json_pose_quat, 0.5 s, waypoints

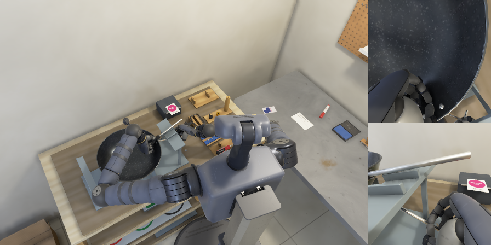R 515 87 91, -4 65 -76, 96 23 14, 0, tips 17 41 105, 19 55 107, 7 45 63, -11 43 56, -22 42 51. L 476 208 167, 24 -81 -54, 19 -50 84, 0, tips 17 -36 105, 19 -54 107, 6 -44 66, -10 -42 59, -21 -41 53. Base. Camera -417 386 1478, 58 -22 -78, -33 -94 2
{"right": {"position": [0.515, 0.087, 0.091], "rotation": [0.225, -0.564, -0.750, -0.262], "gripper": 0.000, "thumb": [0.017, 0.041, 0.105], "index": [0.019, 0.055, 0.107], "middle": [0.007, 0.045, 0.063], "ring": [-0.011, 0.043, 0.056], "little": [-0.022, 0.042, 0.051]}, "left": {"position": [0.476, 0.208, 0.167], "rotation": [0.478, 0.865, 0.141, 0.058], "gripper": 0.000, "thumb": [0.017, -0.036, 0.105], "index": [0.019, -0.054, 0.107], "middle": [0.006, -0.044, 0.066], "ring": [-0.010, -0.042, 0.059], "little": [-0.021, -0.041, 0.053]}, "base": [0.000, 0.000, 0.000]}

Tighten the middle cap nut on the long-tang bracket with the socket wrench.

{"right": {"position": [0.512, 0.085, 0.093], "rotation": [0.338, -0.542, -0.762, -0.109], "thumb": [0.022, 0.063, 0.090], "index": [0.028, 0.026, 0.073], "ring": [-0.010, 0.043, 0.056], "little": [-0.021, 0.041, 0.051]}, "left": {"position": [0.476, 0.207, 0.166], "rotation": [0.468, 0.875, 0.041, 0.120], "thumb": [0.017, -0.038, 0.105], "index": [0.020, -0.050, 0.106], "ring": [-0.010, -0.041, 0.059]}}
